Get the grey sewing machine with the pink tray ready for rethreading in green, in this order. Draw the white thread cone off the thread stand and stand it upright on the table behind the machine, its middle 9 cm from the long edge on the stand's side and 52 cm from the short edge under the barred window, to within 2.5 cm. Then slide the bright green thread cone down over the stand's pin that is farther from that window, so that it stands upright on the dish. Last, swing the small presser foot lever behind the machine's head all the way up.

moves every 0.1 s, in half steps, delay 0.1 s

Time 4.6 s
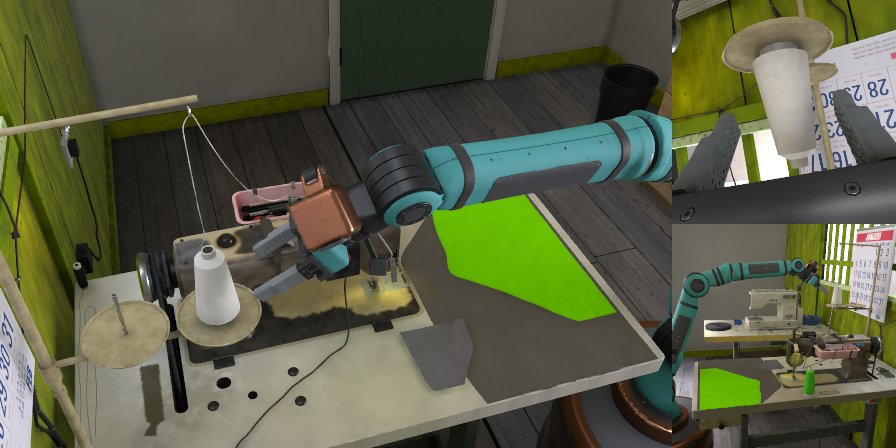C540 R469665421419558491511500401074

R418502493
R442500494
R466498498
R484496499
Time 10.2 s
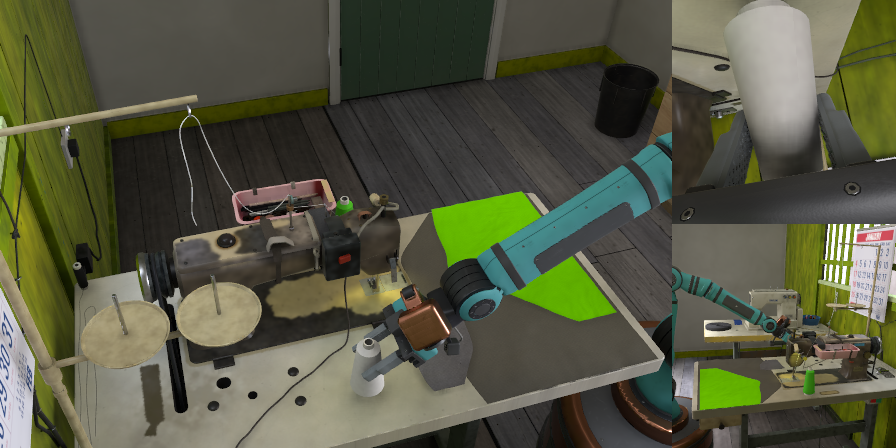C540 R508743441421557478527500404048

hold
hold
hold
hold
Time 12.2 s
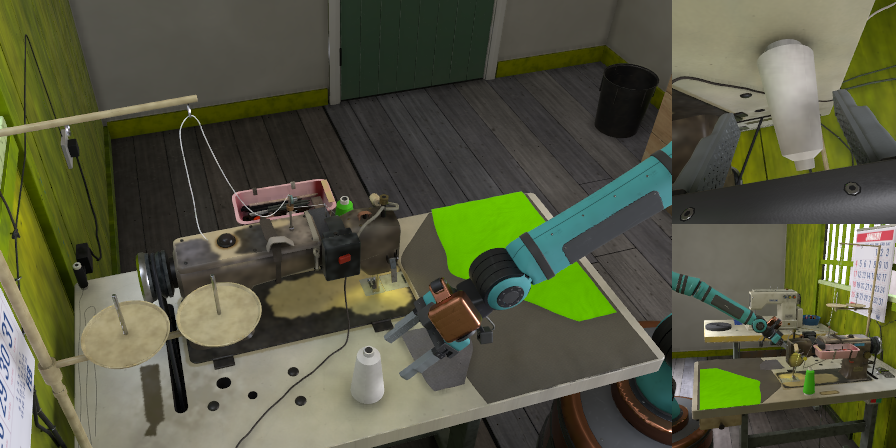C540 R526745449427566480527500404074

R580470629503500486500
R565472640503500490500
R551470647502502494500
R541472651
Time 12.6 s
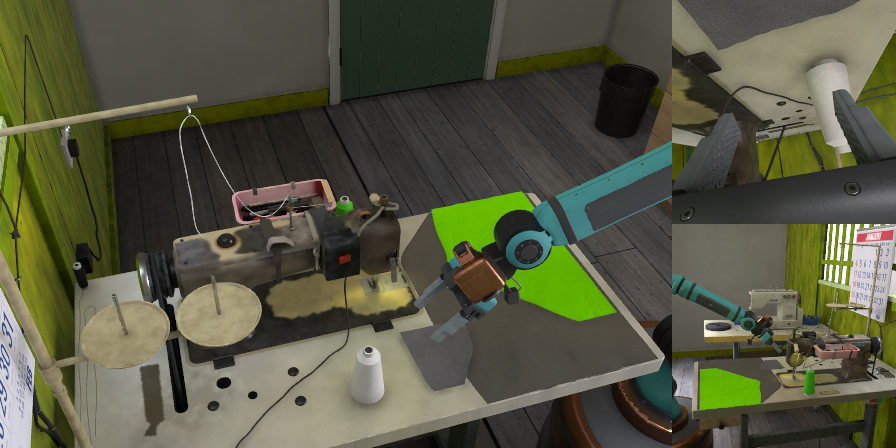C540 R540740467433571481527500404074

R528474654500504500500
R516476655500504504500
R502480658499506510500
R490482660497506514500
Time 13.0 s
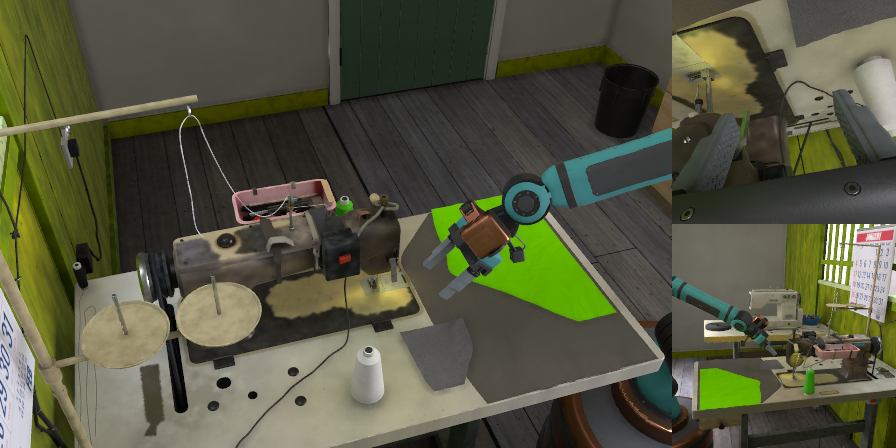C540 R545737490433572481526499403074

R480482659497504518500
R470484658497504520500
R464490656497502522500
R456498654496502524500
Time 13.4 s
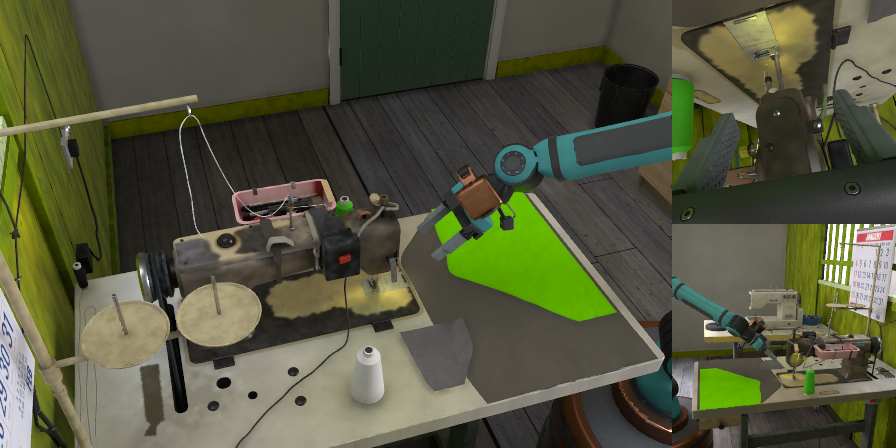C540 R543734513427566481525499403074

R448512649496502526500
R441526641494500528500
R436544624494500528500
R435554604494500528500
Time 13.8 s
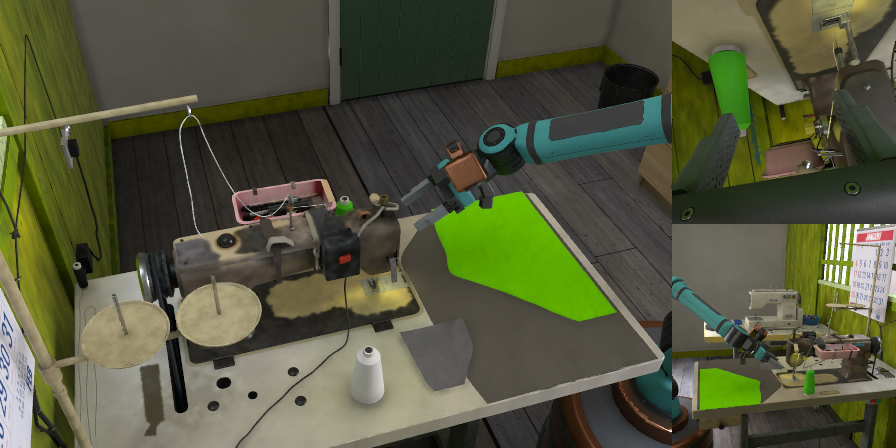C540 R535736536420556479525500403074

R445552577496500524500
R459542551497500518500
R476524529
R489510513500500506500
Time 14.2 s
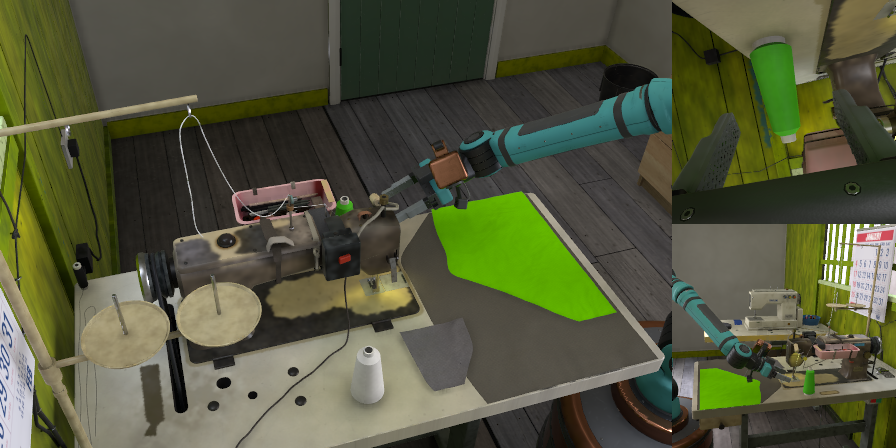C540 R526744550413544477525500403074

R496502504
hold
hold
hold
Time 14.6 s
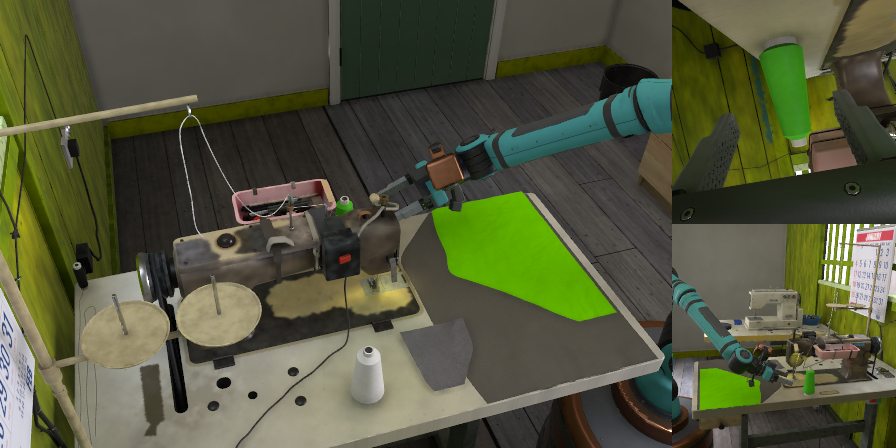C540 R524745552412542477525500403074

hold
hold
R500498498
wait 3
R498498498
R488498495500500504500
R471496490498500506500
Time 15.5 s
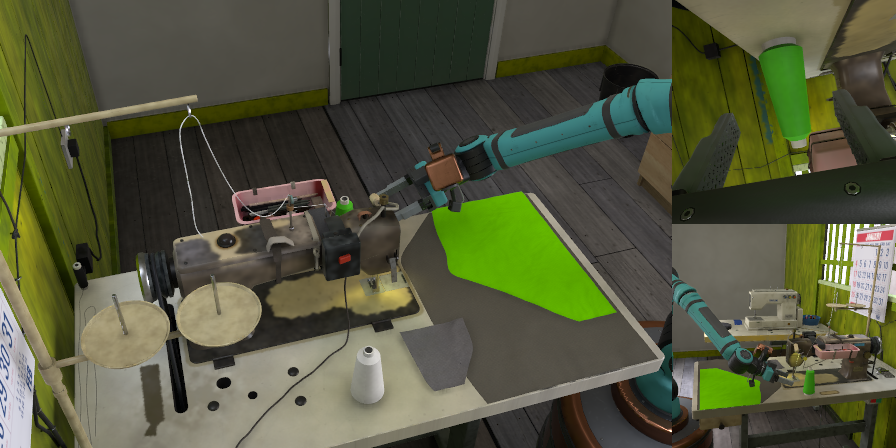C540 R524746551412542477525500403074

R441496482495500514500
R415496477495500518500
R400498472495500520500
R396496471495500520500
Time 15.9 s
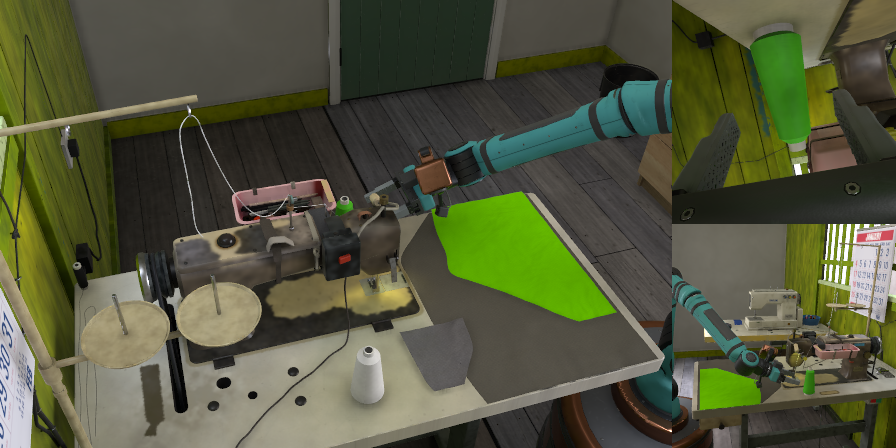C540 R515745549410536476526500403074

R409496474495500518500
R429498479497500514500
R453498487497500510500
R472498492
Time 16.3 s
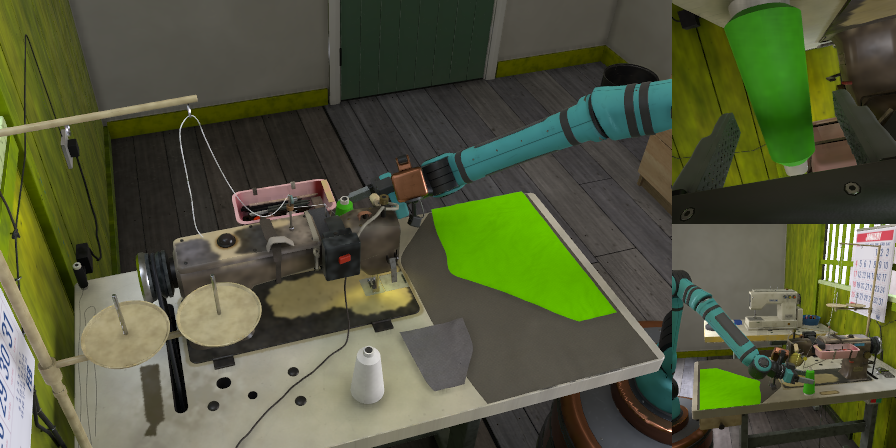C540 R501745545407528475526500403074

hold
hold
hold
R502496500500500500463
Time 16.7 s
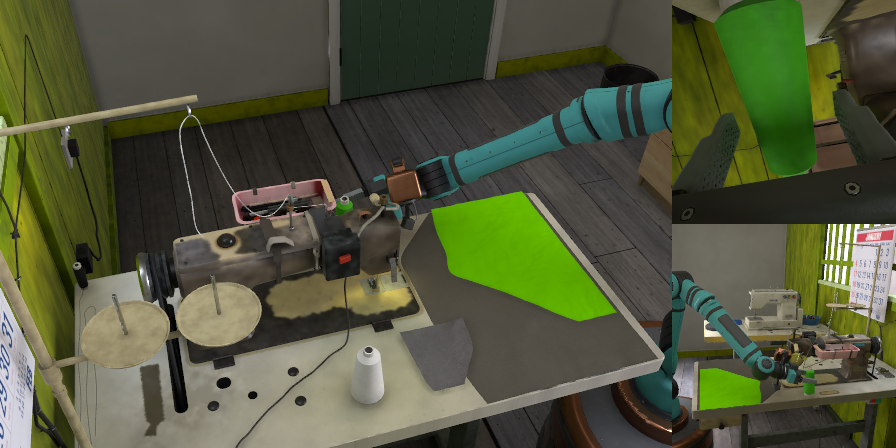C540 R498745544407526475526500403074

hold
hold
R502498498
R500498498500500502492
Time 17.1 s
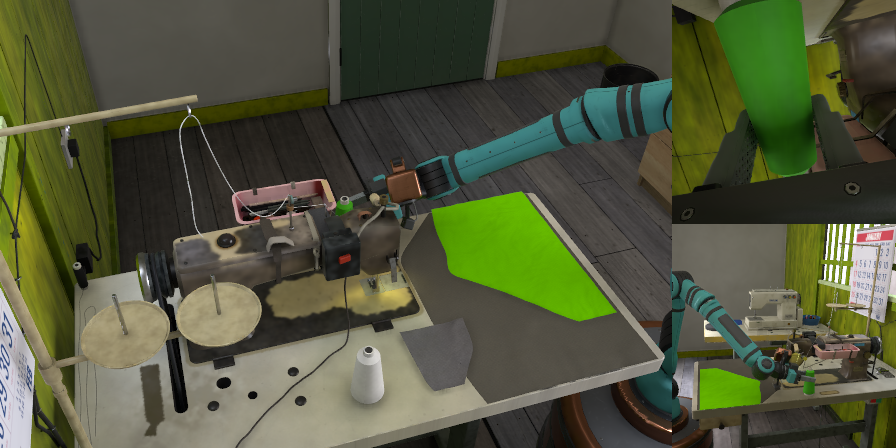C540 R498745544407526475526500403042

hold
hold
R502498500500500500504
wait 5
R512486503
R524472504500502500500
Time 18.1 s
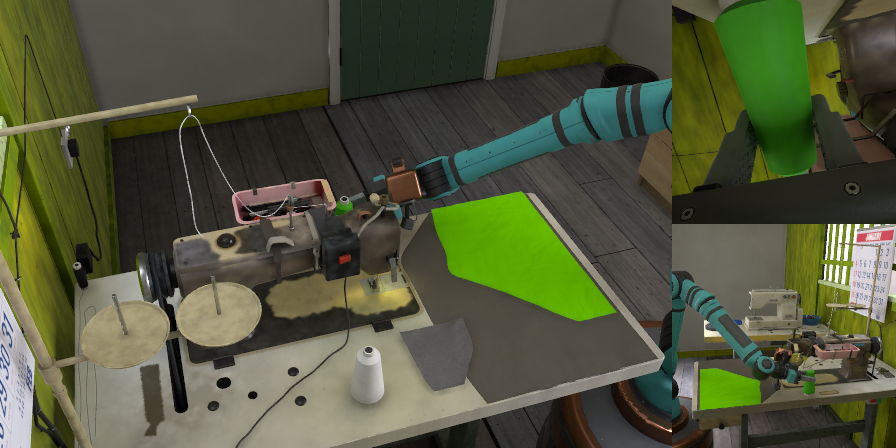C540 R498745544407526475526500403041

R550450503502504500500
R576432501502506498500
R602422496502506496500
R615416491500506496500
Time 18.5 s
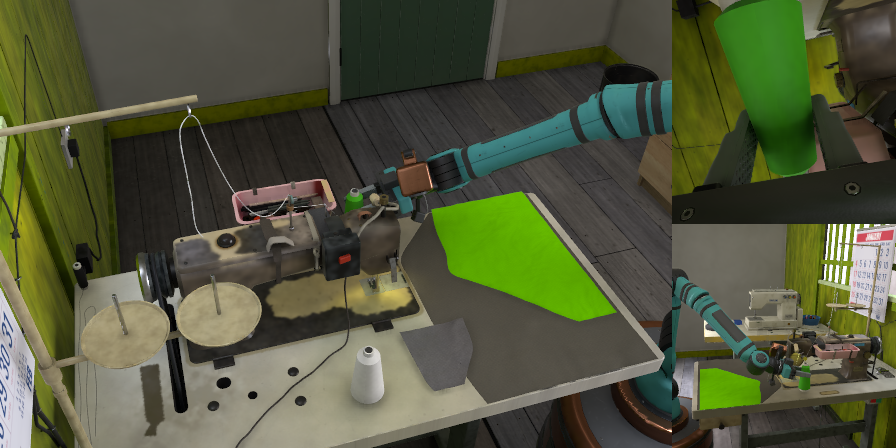C540 R506738545406526477524500403041

R618410479500506496500
R612408465500508496500
R600404444500508496500
R587402425502508496500
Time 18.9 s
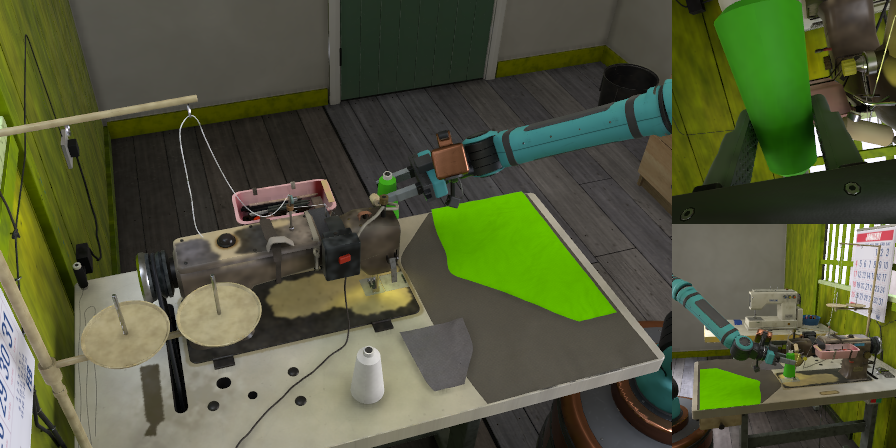C540 R523725541406529481520500402041

R572400410502506496500
R560402400500506496500
R549402393
R539402388500502498500
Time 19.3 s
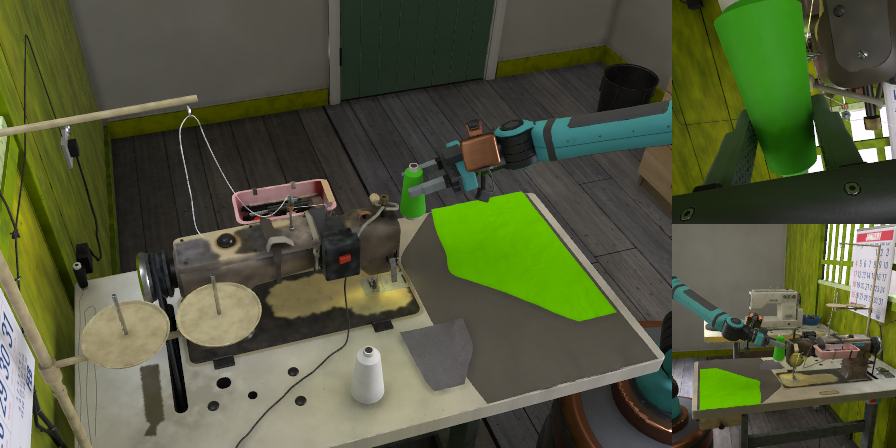C540 R534711528406531484517500401041

R527402383500498498500
R514402381
R498406378500494498500
R482408377500494500500
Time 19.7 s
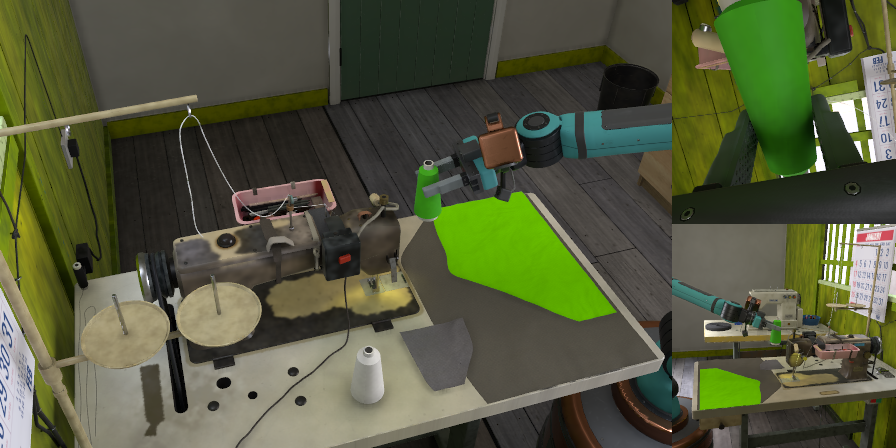C540 R537698512407532485516500401041

R468414378500492500500
R454416377500490500500
R446420378500490500500
R440422378500490500500
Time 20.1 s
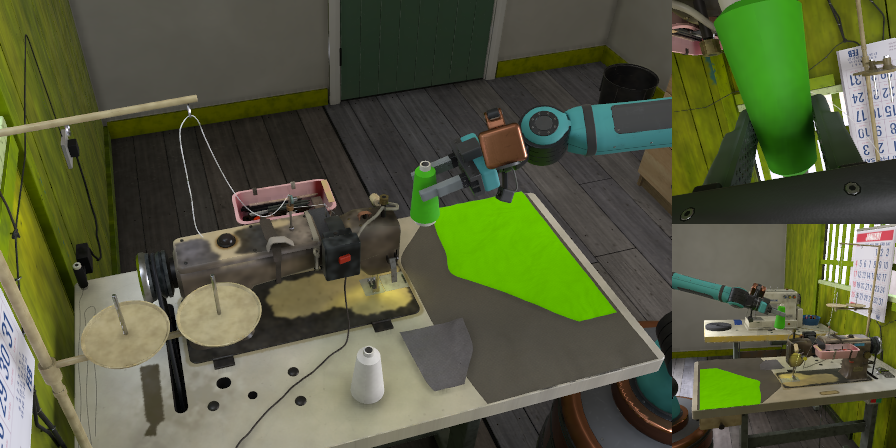C540 R532683492408533481520500402041

R438422378500492500500
R435424380500492500500
R431424381
R429426383
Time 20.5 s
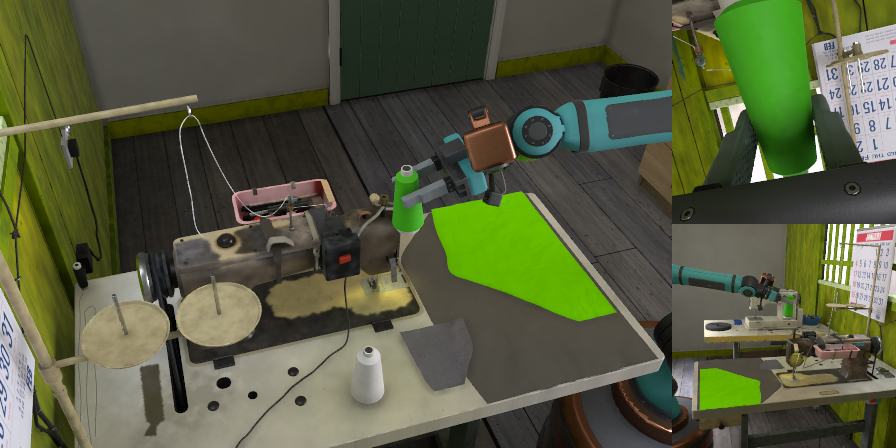C540 R522672473409534477524501403041

R425426385
R423426387498498502500
R419428391498500504500
R415430392498502504500
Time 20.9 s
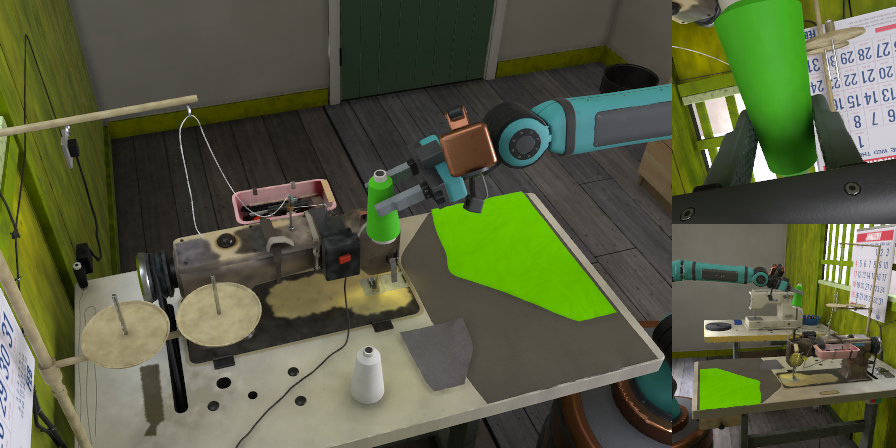C540 R510661456409534476525500403041

R410432398498506506500
R406432402497510508500
R400434405497512508500
R396436409497514510500
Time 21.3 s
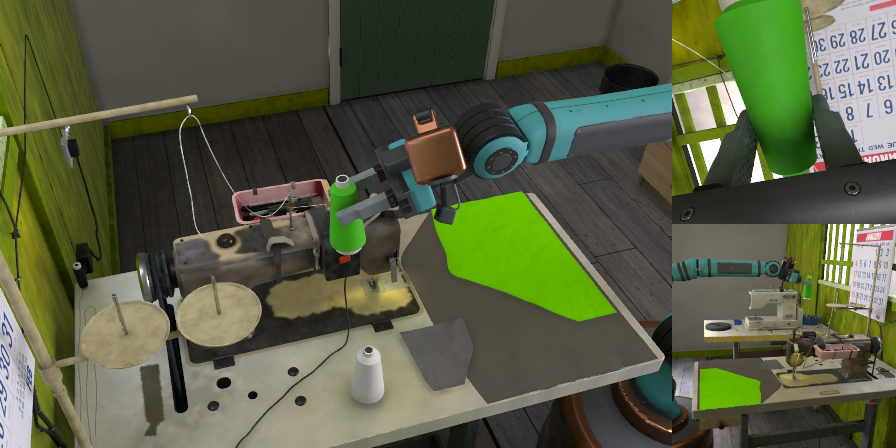C540 R495652440408532479522500402041

R389440415499514510500
R387446421499514510500
R384456433499514508500
R383466447
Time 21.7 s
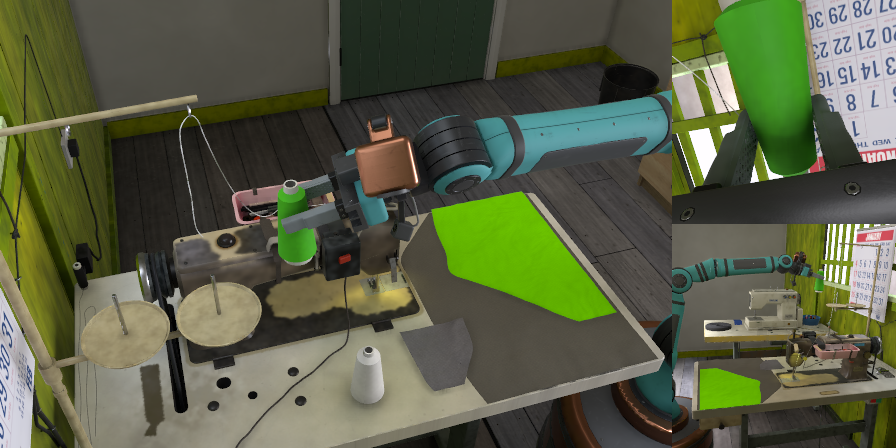C540 R478643427405529486515500401041

R382480460498508506500
R388490471
R405496482
R429498489
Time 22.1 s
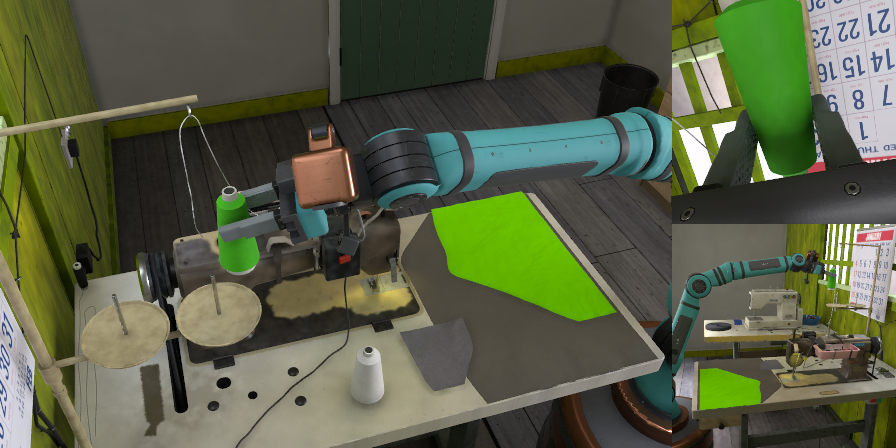C540 R461640421404527490511500401041

R458498495
hold
hold
hold
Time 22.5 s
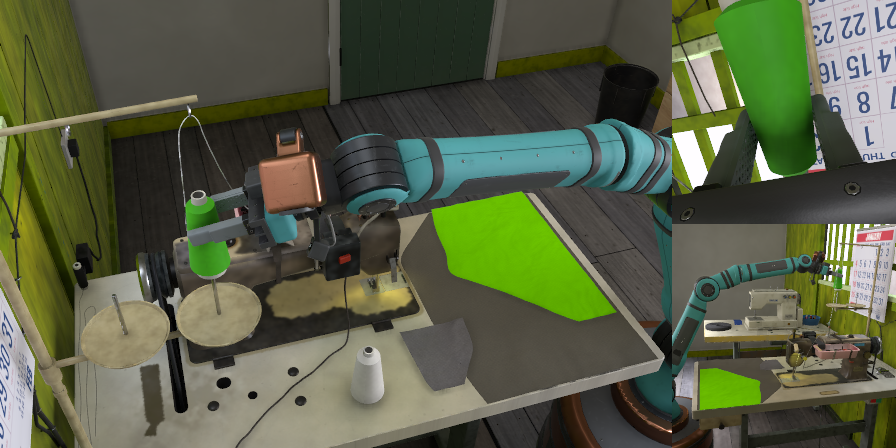C540 R452641419404526490510500401041

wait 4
R506496502
hold
hold
hold
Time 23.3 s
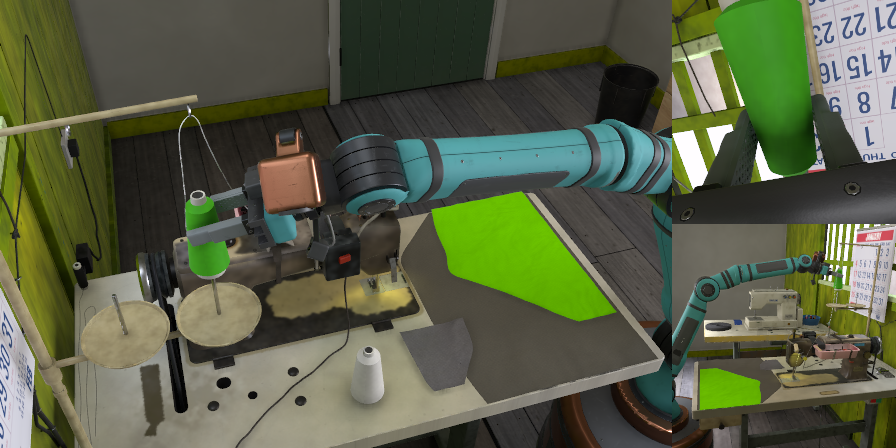C540 R452641420404526490510500401041

hold
R502510500
R502528500
R502550498
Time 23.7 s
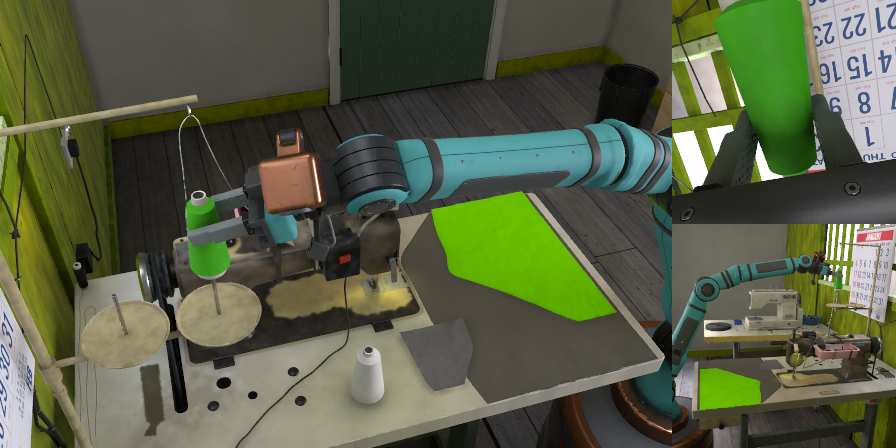C540 R452642420404526490510500401041

R502566498
R504580500
R504588500
R506582500
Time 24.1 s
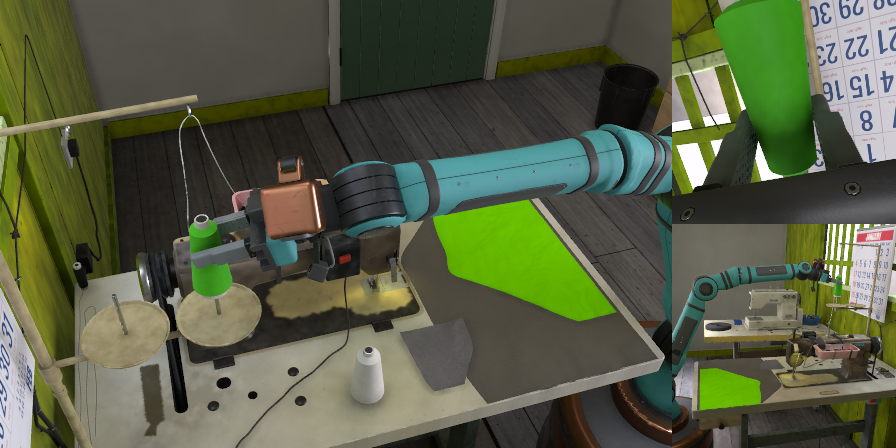C540 R452652420404526490510500401041

R506570500
R504550500
R504534500
hold
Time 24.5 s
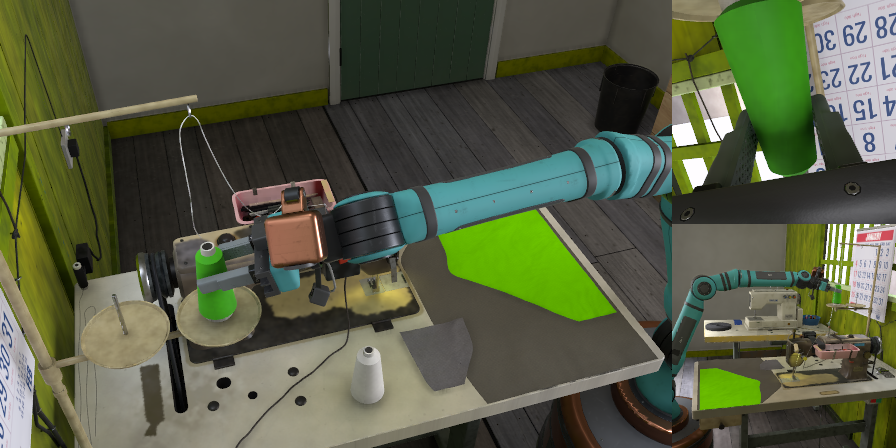C540 R452663420404526490510500401041

hold
hold
hold
R502496500500500500500
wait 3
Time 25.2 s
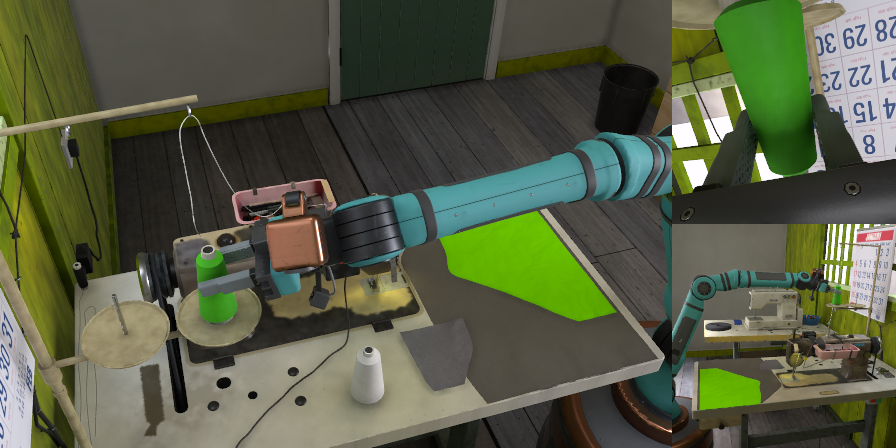C540 R452664419404525490510500401041

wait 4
R504496500500500500533
hold
hold
hold
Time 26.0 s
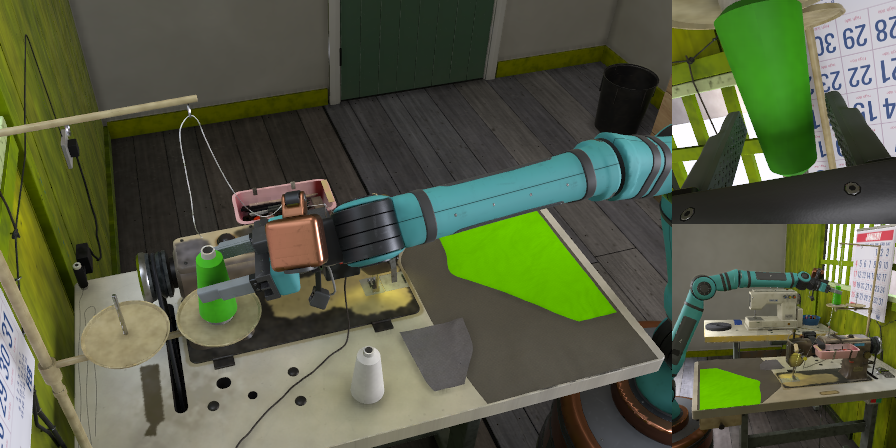C540 R452664419404525490510500401073

hold
R512498501
R528504504502500498500
R556504506502500494500
R588502510503500492500
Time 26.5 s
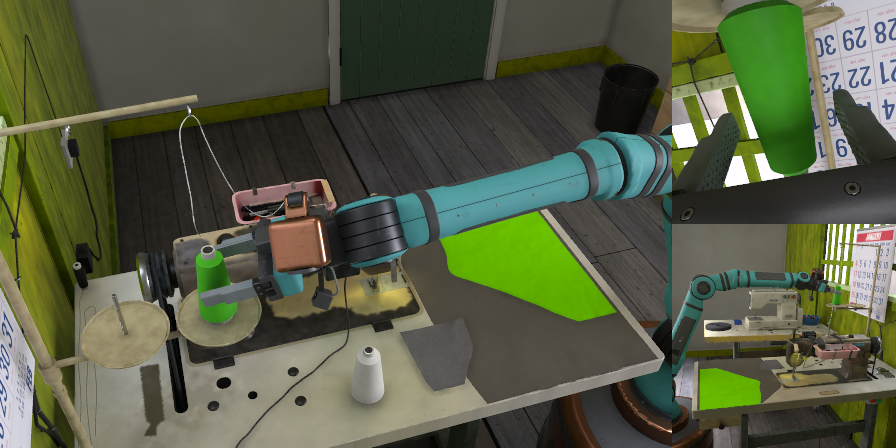C540 R454665420404526490510500401074

R613502517501500488500
R631512526501500486500
R634528541501498482500
R631546554501496478500
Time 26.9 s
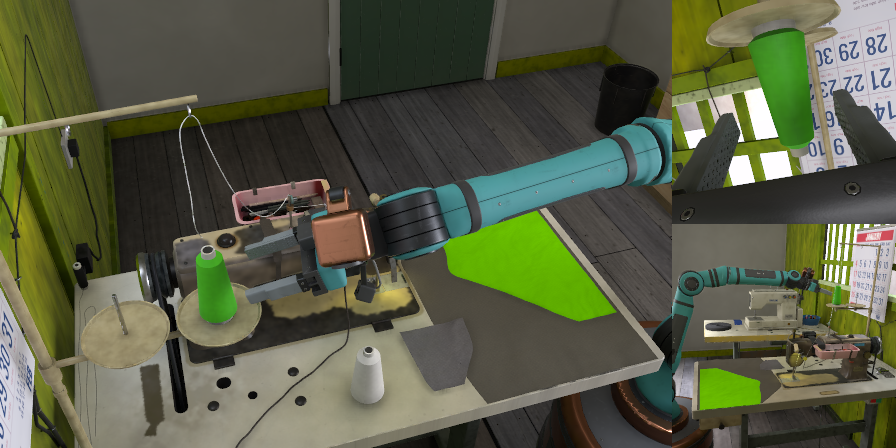C540 R470666422406531490510500401074

R624560566504496476500
R618568572504494474500
R616574573504494474500
R613574575504494474500
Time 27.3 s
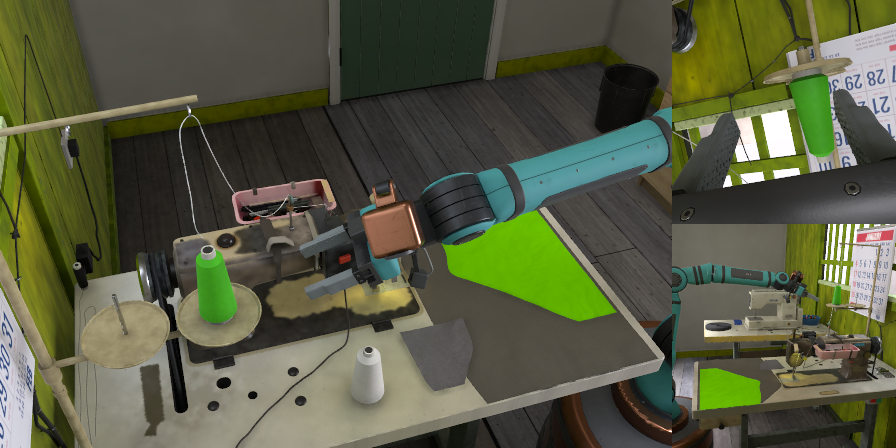C540 R489675432410542488513500401074

R613576577504496472500
R613576577504496472500
R611576579504496474500
R609578579504498474500
